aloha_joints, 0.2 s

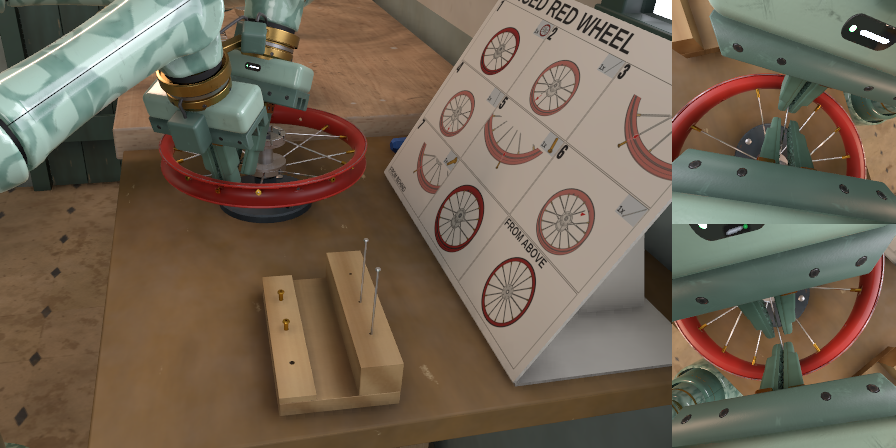R joints 91 -4 -67 71 -140 107 133, 536 132 75, 4 34 -94, 99 -12 0, 3. L joints 93 43 -72 92 -111 107 100, 540 168 79, -11 -39 -91, -99 9 8, 10. Torso joints 224. Base. Camera 806 -489 406, -19 84 -50, 97 24 3
[1.629, 0.753, -1.259, 1.601, -1.935, 1.868, 1.742, 0.09, 1.581, -0.076, -1.174, 1.243, -2.439, 1.861, 2.326, 0.02, 0.224, 0.000, 0.000, 0.000]

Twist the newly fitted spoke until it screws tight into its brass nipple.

[1.703, 0.623, -1.379, 1.304, -1.864, 2.117, 1.641, 0.09, 1.581, -0.076, -1.174, 1.243, -2.438, 1.861, 2.325, 0.00, 0.224, 0.000, 0.000, 0.000]
